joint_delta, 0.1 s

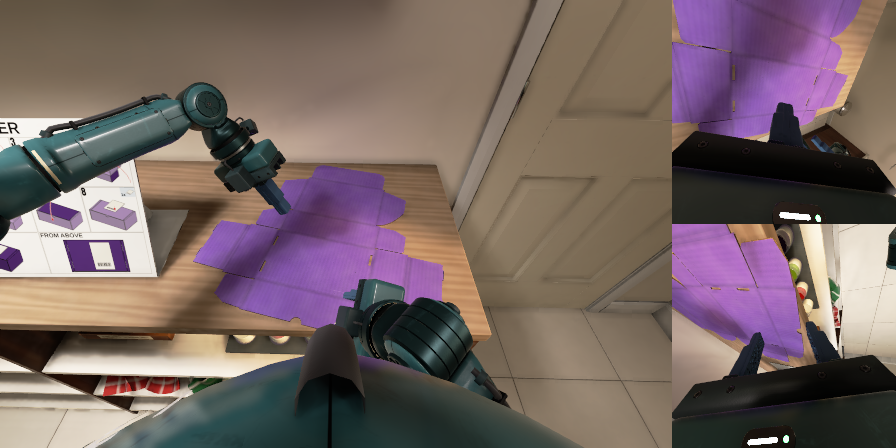R joints -1 10 -44 139 -2 -98 146, 314 -21 79, 48 31 -82, -87 24 -42, 60. L joints 76 34 -80 78 106 -76 24, 515 94 128, -13 -49 -86, -23 -83 50, 0. Torso joints 460. Base. Head -1 48. Camera 108 -1 526, 67 -1 -74, -1 -100 0

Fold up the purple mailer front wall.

R499520483485499529522500 L484476491481488520497500 B500500500 E499500
